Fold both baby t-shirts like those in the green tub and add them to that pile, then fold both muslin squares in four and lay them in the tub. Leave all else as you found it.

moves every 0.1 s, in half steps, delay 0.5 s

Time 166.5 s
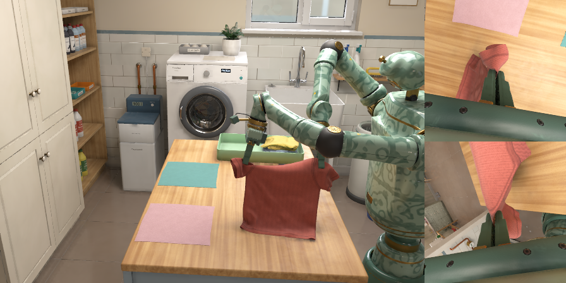C521 R599647568495576435506565576002e622558654 L533647573475596484504517598003e592606526

hold
hold
hold
hold
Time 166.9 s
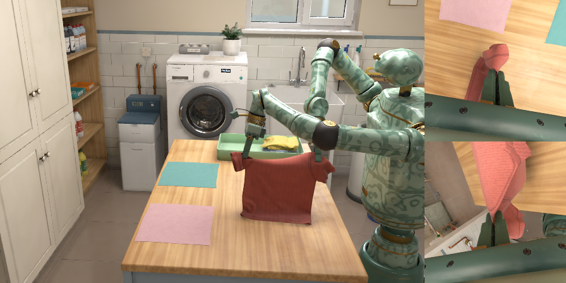C521 R599647576495576435506565576002e622558662 L533647582475596484504517598003e592606535

hold
hold
hold
hold
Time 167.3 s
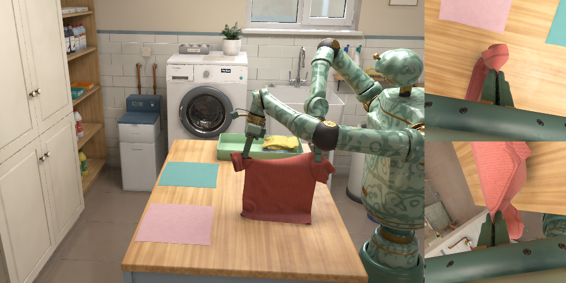C521 R599647576495576436506565576002e622558662 L533647581475596485504517598003e592606535

hold
R500506500e498506500 L500506500e498512500
R500522500e494520498 L500524500e492534499
R500538500500500498500e490534499 L500542500e488554497
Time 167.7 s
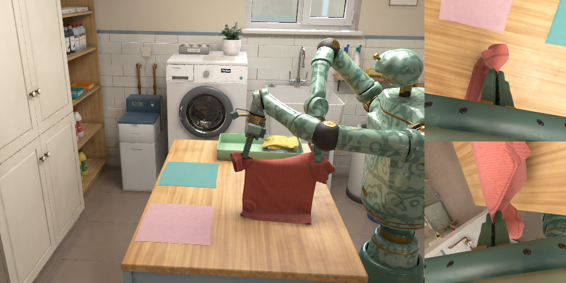C521 R599647576495576436506565576002e622558662 L533647581475596485504517598003e592606534

R498548500e486542497 L498550500500500498500e486560495
R500550500e486542497 L498550498e486556493
R502544500e488538497 L502544500e485548491
R502536500e494532498 L502534500e485540491
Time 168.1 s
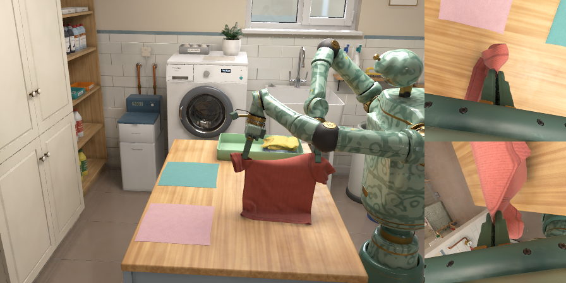C521 R599651576495576436506565576002e622560662 L533651581475596485504517598003e591610534

R504530500e498528500 L502526500e485534489
R504518500500500502500e504520500 L504516500e487522491
L504502500498500502500e494504496
R504498500
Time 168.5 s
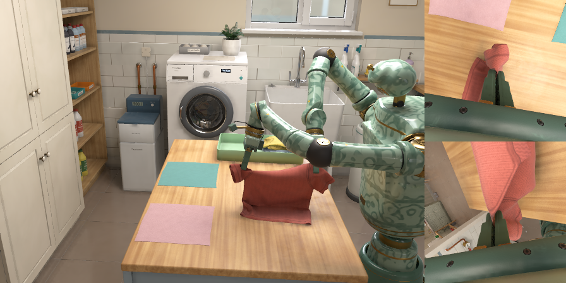C521 R598660576496576436506565576002e618569661 L533661581476596485504517598003e588622532

L502496500500500500500
hold
hold
hold
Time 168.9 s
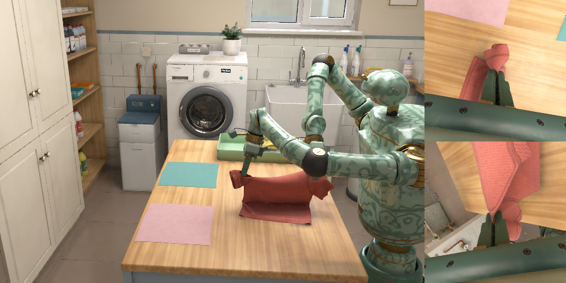C521 R598665576495576436506565576002e619573661 L533665581475596484504517598003e586627531

hold
hold
hold
hold
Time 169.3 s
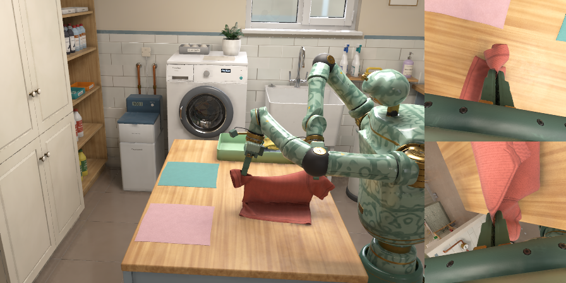C521 R599665576495576436506565576002e619573661 L533665581475596485504517598003e586627531

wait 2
B500497500
B500488500
B500475500
B500463500
B501455499
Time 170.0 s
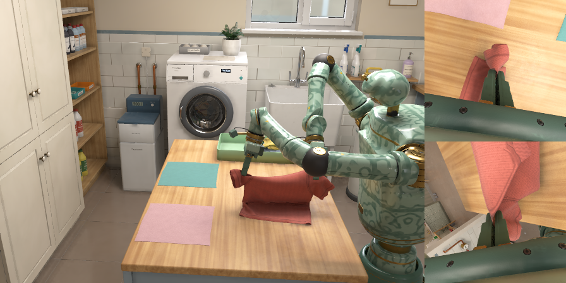C521 R599665576495576436506565576002e619573661 L533665581475596485504517598003e586627531

B501454499
B500457500
B500466500
B500479500
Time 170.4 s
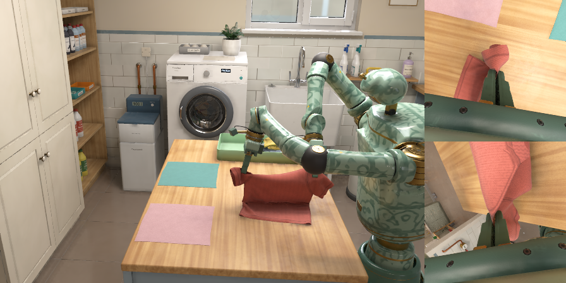C521 R600665589495576436506564576002e619573671 L534665594475596485504517598003e586627541

hold
hold
hold
hold
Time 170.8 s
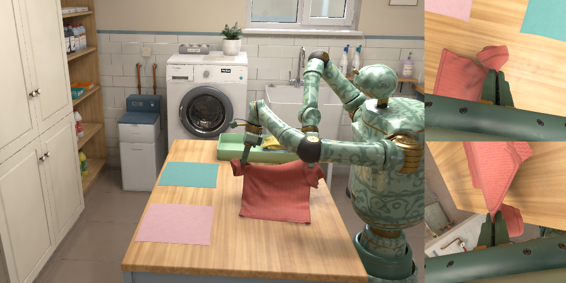C521 R600665605495576435506565576002e620573690 L535665610475596484505517598003e587627559

hold
hold
hold
hold
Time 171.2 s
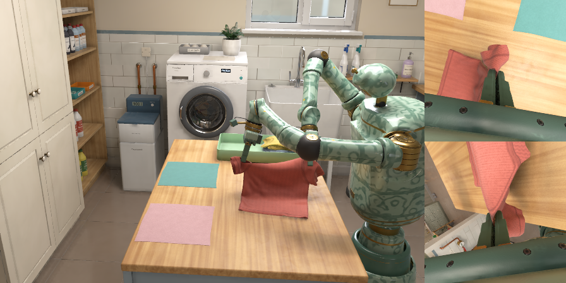C521 R601665606495576436506564576002e621573692 L535665611475596485504517598003e587627561

hold
R502506506 L504506506498500500500
R507514512 L507516512
R509524519 L507526520496498500500
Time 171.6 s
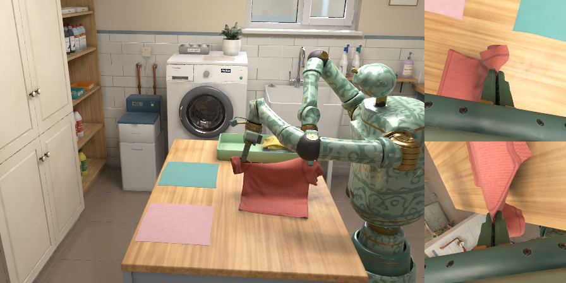C521 R601665606495576436506565576002e621573692 L535665612475596485505517598003e587627561

R508530526 L510530525494498498500
R508534528 L510534527494498498500
R508534528 L508534528494498500500
R506532528 L506534528494498500500
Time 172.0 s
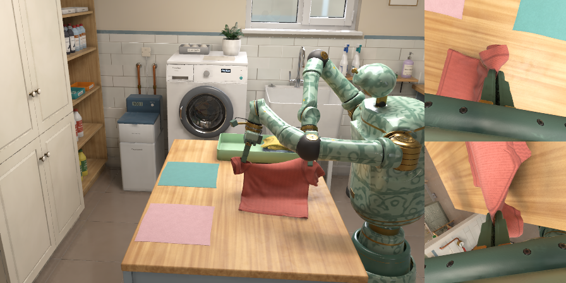C521 R601666608495576436506565576002e620574693 L535666613475595484504518598003e587628562

R504532528 L504532528494498498500
R504534528 L504532528494498498500
R504532528 L504532528494498500500
R503526522 L504526524494500500500
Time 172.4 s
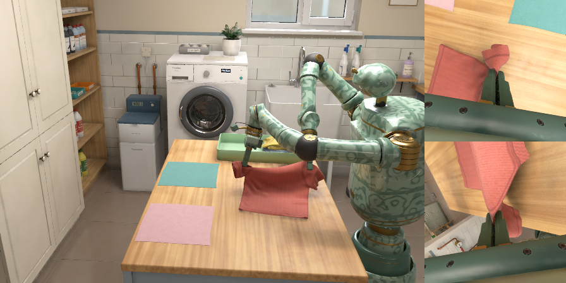C521 R603674614495576436506565576002e617579697 L537674619476595479503522597003e588631570

R503516516 L503516516
R503508508 L503508508
R502502502 L500502502500500500500
hold
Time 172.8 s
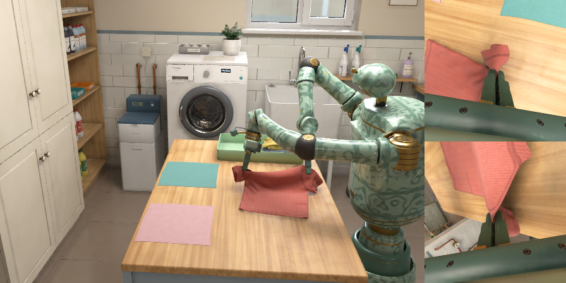C521 R603682620495576436506565576002e614584701 L538682625478594474501527596003e590634580

hold
hold
hold
hold
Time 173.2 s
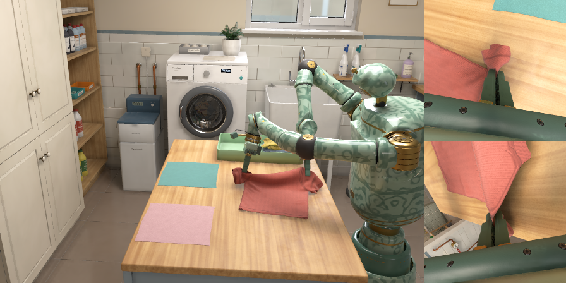C521 R603684622495576436506564576002e613586703 L538684627478594473502528596003e591635583

hold
L500498502
hold
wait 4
R500504504502502500500 L502504504
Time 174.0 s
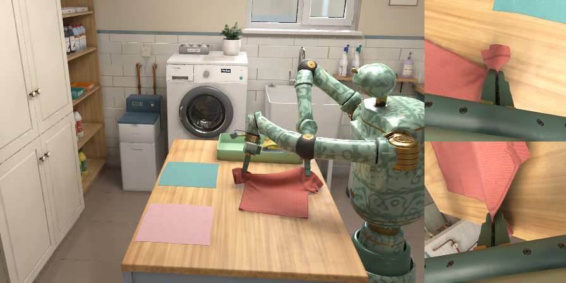C521 R604684622495577436506564576002e613586703 L538684628478594473502528596003e592635584

R501508508504502500500 L503510508
R501514512506500500500 L503516514
R503518514506500500500 L503520518502500500500
R503520514508500499500 L503522518
R501520512510500499500 L503522516502500500500
R501520510510500499500e493502484 L505524514502500502500
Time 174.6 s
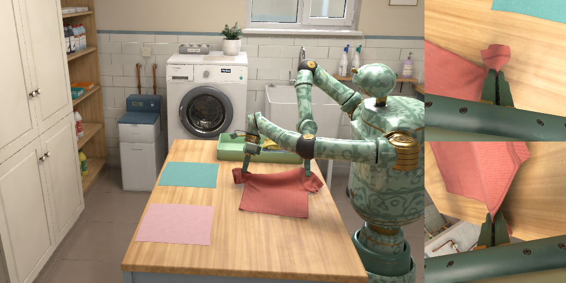C521 R603685623495577437507563577002e613586702 L538685628478594473502528596003e592636585

R503520510510500499500e492510493 L505524514504500502500
R503518508508500499500 L505520510
R502512504508500499500 L502514506
R502504502 L502506502
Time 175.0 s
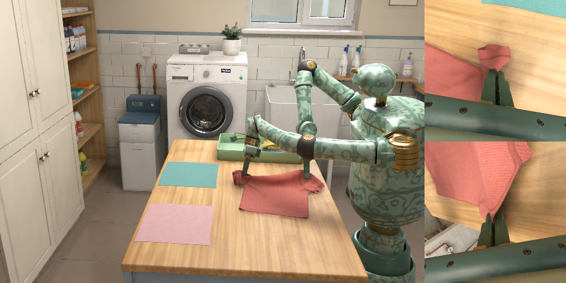C521 R604690626495581442506558581002e612585699 L538691633478594474502527596003e594638589

hold
L502500500500502500500
hold
hold
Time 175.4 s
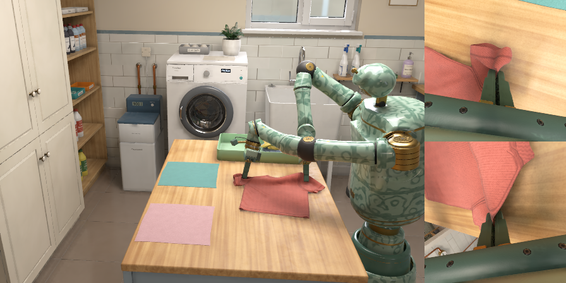C521 R604693627496584447507554584002e610587697 L539695634478594476502526597003e595640590

R500496502500500500523 L500496500500500500523
R500492504e505498512 L500492502
R502490504 L502490502
R502490502 L502490502
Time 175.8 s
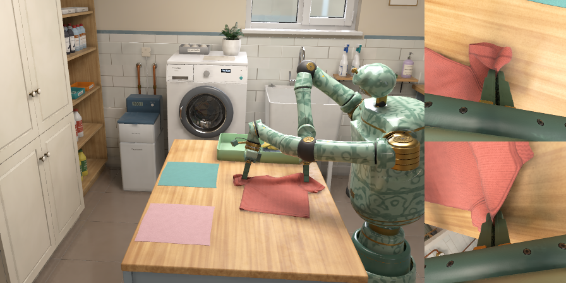C521 R604693628496585447507553585002e610586696 L539695634478594476503525597003e595640590

R500494502
hold
R500498500
hold
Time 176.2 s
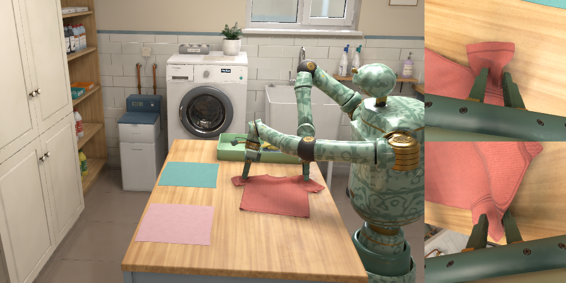C521 R604692628496585447507553585025e611586698 L539694635478594476503525597026e595640590

R502498500 L502496500
R502490506e507496514 L502488502502500500500
R501480514502500500500e515490521 L502478506504500500500
R503476516e519486523 L502474506
R503474516502500502500e524482525 L504474504504500500500
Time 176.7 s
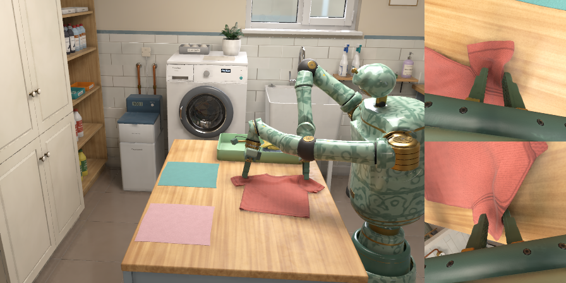C521 R604691628496585447507553585025e612585698 L539693635478594476503525597026e595640590

R501474518504500502500e523494539 L506472504506502500500
R503472518504498500500e520510559 L506470502504502500500
R505472520504496500500e518522567 L506468502504500498500
R502468526506492502500e522526569 L509464489506500498500
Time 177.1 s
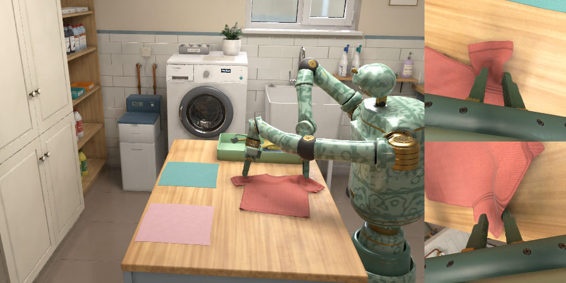C521 R604689630496585448507552585025e615583702 L539690636478595477503524597026e594638590

R500462532510488503500e526528568 L512458471510502497500
R496460532512484505500e528524560 L513454449512502497500
R494460532512482507500e525522548 L518454431510502497500
R492464533512482507500e521522539 L519460419510502495500
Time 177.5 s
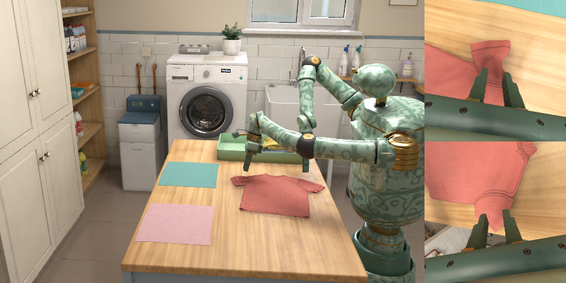C521 R604682634495586450506550586025e620584713 L540684636478596481504520598026e593635587

R490468533512482507500e518516531 L518462411510502495500
R490474531512484507500e515508519 L518470411510502495500
R488476529512484507500e511508515 L516476411510502495500
R490482529510482505500e507514516 L515484419510498495500
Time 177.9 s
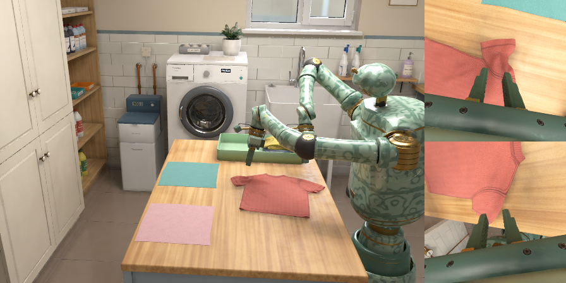C521 R604674642497590456495544590025e626589726 L543675629479597488505513599026e588632570

R490488529510482505500e505512512 L514490431508494495500
R492492529510482505500 L512494439506484494500
R494492526506482506500 L511496445504474494500
R494492526506480506500 L511496447502470494500
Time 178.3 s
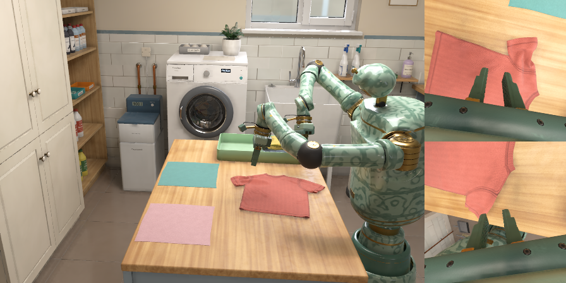C521 R602667650497594465479534592025e630592732 L547667607481598498507504600026e588631546

R494494528506480504500 L511498451502470494500
R496494526506480504500 L511498451502470494500
R494494524506480504500 L511498451502470494500
R494494524506480504500 L509496453502470494500
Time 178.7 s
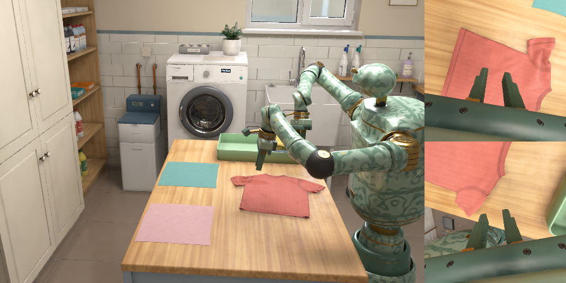C521 R600665655498595470467527590025e632595735 L549665595484599501498499600026e592630532

R496494524504480504500 L509496455504470494500
R496496524504480506500 L507498457502470494500
R495496522506480506500 L507498457502468494500
R495496522506482504500e508498505 L507498457502468496500
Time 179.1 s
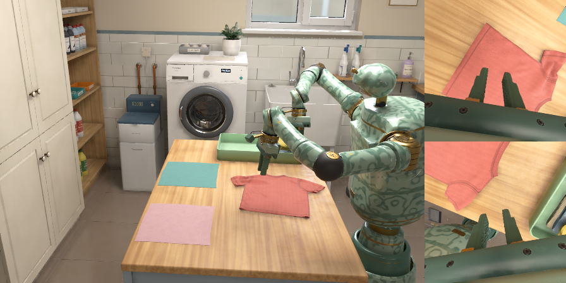C521 R598664661499597474452522585025e633597738 L551665584487599499475498597026e595628524

R495496522506482504500 L508498461502470496500
R495496522506480504500 L506498464502470494500
R495498520504480504500 L506498466504470494500
R495498518506480504500 L504498468502470494500
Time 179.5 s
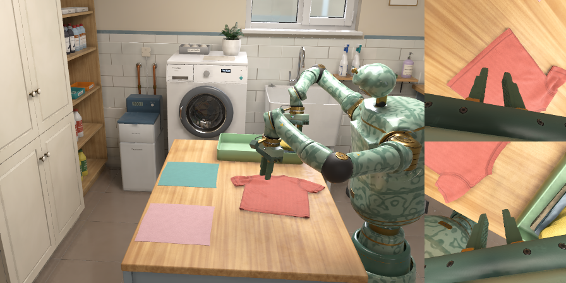C521 R597663667500597478439517577025e635599740 L553665574492600498453498588026e599625517

R495498518506480506500 L504500470502470494500
R497498514504484504500 L502498476502476496500
R499498512504488502500 L503498486502482498500
R498498506502494502500 L503498492
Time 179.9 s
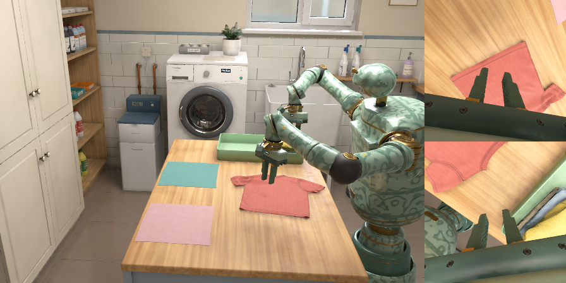C521 R596662672500598482428513568025e637600741 L554664565496600499433498574026e603623511

R500500502 L502500496500496500500
R502500500
hold
hold
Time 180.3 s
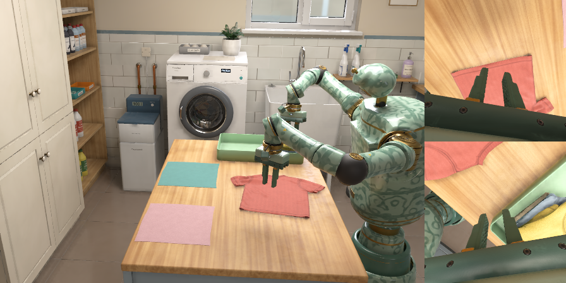C521 R595662675499599485419508558025e637601742 L555664560499600500419500559026e605622509

B501507500
B503521500
B504533501
B505539501
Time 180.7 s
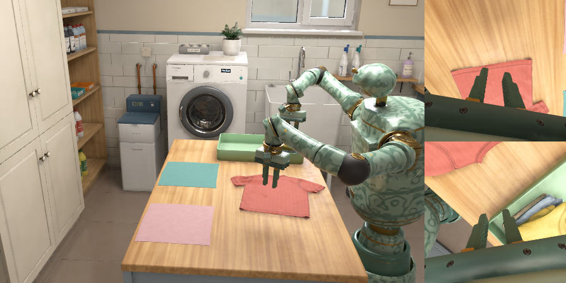C521 R595662676499599486418507556025e637601742 L555665559500600500417500556026e606622508

B505536501
B503524500
hold
hold
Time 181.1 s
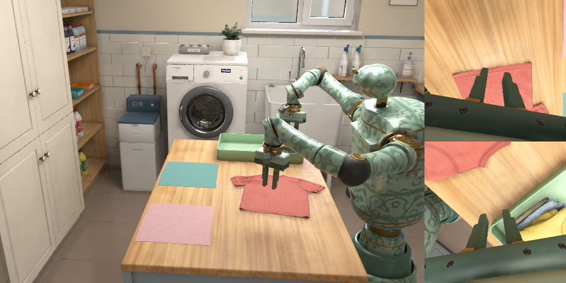C521 R593662668499599485418507556025e635601734 L554664551500600500417500556026e604622500

hold
hold
hold
hold
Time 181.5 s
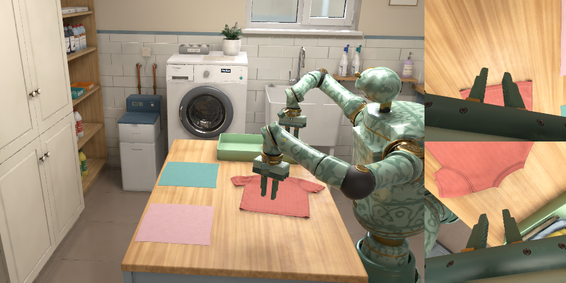C521 R591662656499599486418507556025e633601723 L552665539500600501417499556026e602622489

hold
R496500498500506500515 L500500506500498500510
R490500495502514500500 L501504510
R482500493502522498500 L501506516500496500500
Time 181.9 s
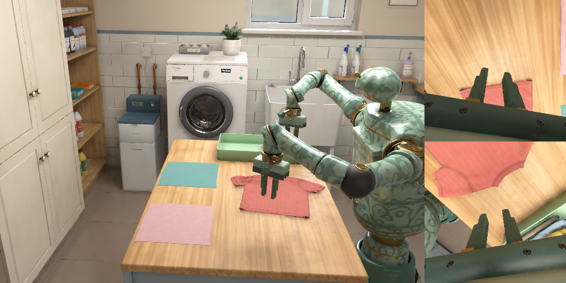C521 R591662657499599486418507556025e633601723 L552665539500600500417500556026e602622489

R477498491502528498500 L501506520500494500500
R477498489504530498500 L499506522500494500500
R477500489504530498500 L499508522500494500500
R475500490502530498500 L499508522500492500500
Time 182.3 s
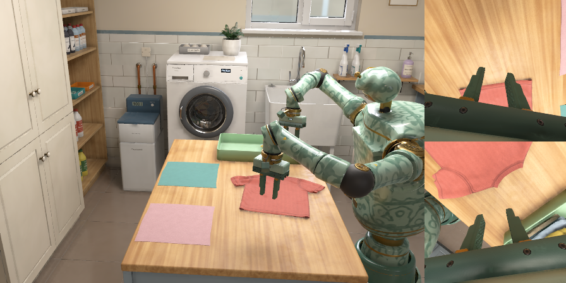C521 R590662656499599486421507560040e632600722 L552665541500600500417500556036e602622490

R475500490502530498500 L499506522500492500500
R477500491504530500500e484480475 L499506522500494500500
R477502491504530500500e486476473 L499506520500494500500
R475500490502530498500e484484475 L499508520500494500500
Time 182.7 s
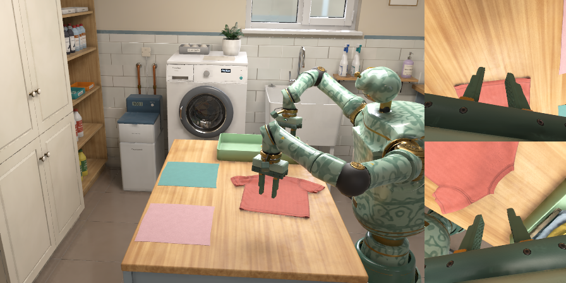C521 R584662654498599489436507577040e628597718 L551667546500600500414500552036e599622493

R475502490502530498500e479498479 L497508520500494500500
R477502491504530498500e479506485 L497508520500494500500
R477500491504528500500 L497506520500494500500
R477502491502530500500 L497506518500494500500
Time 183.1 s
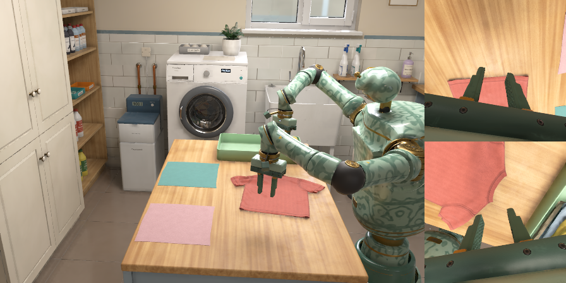C521 R579663652497600492456506590040e624593712 L551668551500600500412500547036e597622496

R477502491502530498500e483498479 L497506518502494500500
R477502491504530498500e479506481 L497508518502494500500
R477502491504530498500 L497508516500494500500
R477502491502528498500 L497508516500494500500
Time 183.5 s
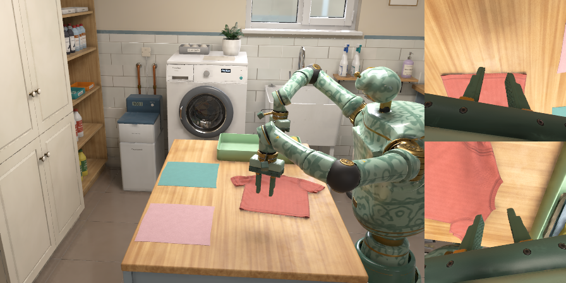C521 R573663650498600495478504597040e619592707 L550670555500600499410500543036e595623499

R477502491502530500500e485500479 L497508516500494500500
R477502491504530500500e481508479 L497508514500494502500
R478502493502530498500e481510481 L497508514500494502500
R478502493500530500500e485508485 L495508512500494500500
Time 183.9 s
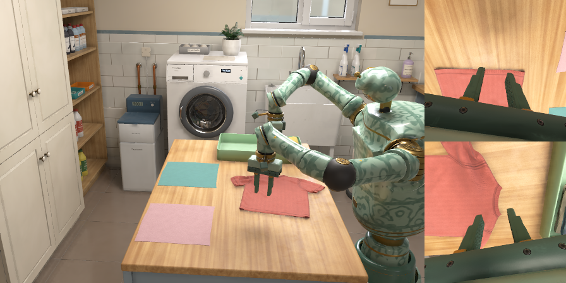C521 R568664648499600498501502600040e615593703 L549672559500600500408500538036e593623502

R477504491500530500500e483512485 L495508514
R477506491500530500500e485510485 L495508514500496500500
R478506493500530500500e487506483 L495508512500496500500
R478506493500530502500e487510487 L495508510500496500500
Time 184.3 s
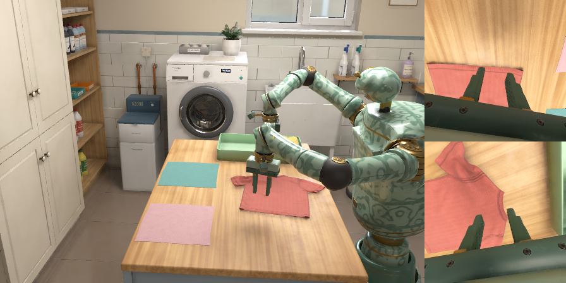C521 R563664647500600500524500597040e611594698 L548674562500600500406500534036e592624505

R478506493500530502500e485514487 L495508512500496500500
R477506491500530500500e485510481 L495508512500496500500
R477508491500530500500e487508481 L493508512500496500500
R478508493500530502500e485512483 L493508512500496502500
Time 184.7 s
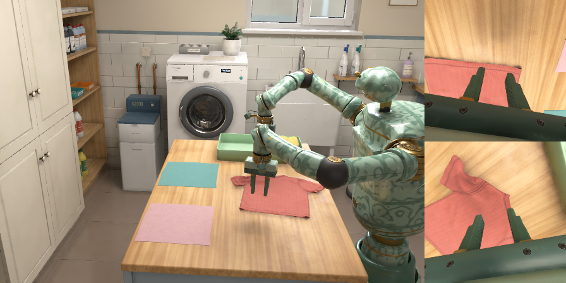C521 R557666645501600500546500589040e608596694 L547676565500600500405500531036e590625508

R480508495500530502500e487518491 L493508512500496502500
R480508493500530500500 L493508510
R478510493500530500500e487516485 L491508511500498500500
R478510493500530502500e485520487 L491508511500496500500
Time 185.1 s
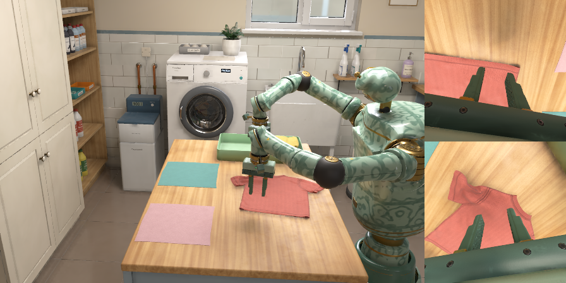C521 R552668643500600500566500576040e605598691 L545678568501600500404501528036e589626511

R480512493500528502500 L493508510500496500500
R480512493500530500500 L493508510502496500500
R478512493500530500500e489518483 L491508509502496500500
R477512491500530500500e487526485 L491510511500496500500
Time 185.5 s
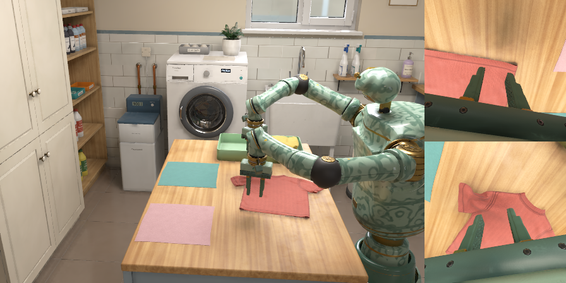C521 R547670642500600500581500558040e602602687 L543681570500600500403500526036e588627514

R480514495500530500500e491518485 L491510511500496502500
R480514495500530502500 L489508509500496502500
R478512493500530502500 L488506507500496500500
R478514493500530500500e489524479 L491508509500496500500
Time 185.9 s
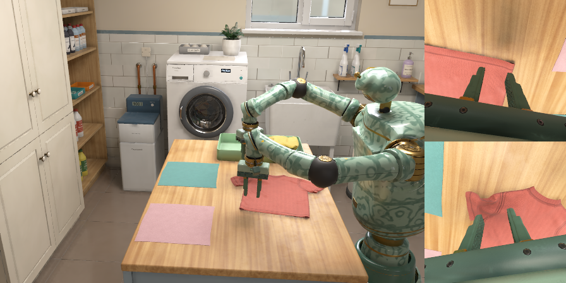C521 R542673640500600500593500538040e599605683 L541683572501600500403500523036e587629517

R480516495500530500500e489528483 L489510509500496500500
R480516495500530502500 L488510507500496500500
R480514495500528502500 L490510507
R484510495500522500500 L492506504500498502500
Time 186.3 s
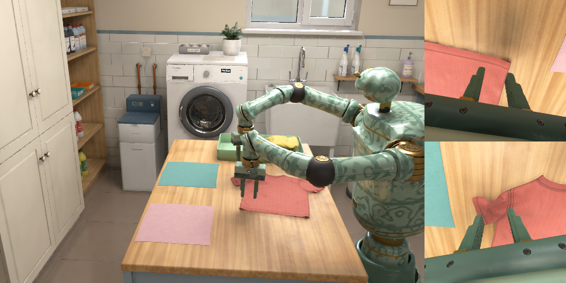C521 R537676639500600500599500515040e596609679 L538685574500600500402500520036e586630521

R488508497500516500500e495518486 L494504502
R496504498500510502500e498512500 L496502502500498500500
hold
R502498500 L502498500
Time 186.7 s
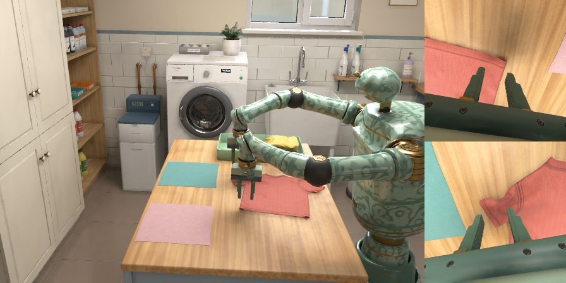C521 R532680638500600500600500492040e594614674 L536688576501600500401501517036e585631524

hold
hold
hold
L502498498
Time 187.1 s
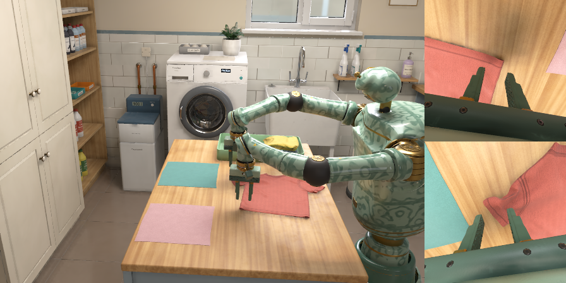C521 R530681638500600500599500484040e593616673 L534688577500600500401500516036e585632525

hold
hold
hold
R500504500 L502500500
R498512502
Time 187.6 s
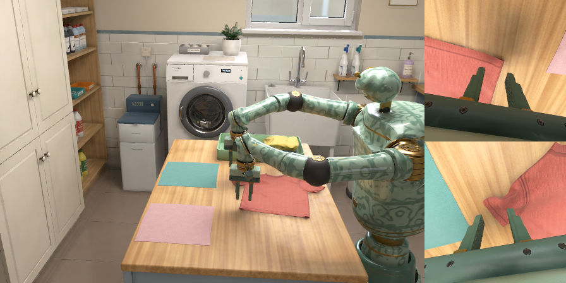C521 R530681638500600500599500484040e593616672 L535688576500600500401500516036e585632525

R496520502 L504504500
R496526502 L506508500
R498528500 L504512500
R498528500 L504514502
R498528502500500500500 L504516502
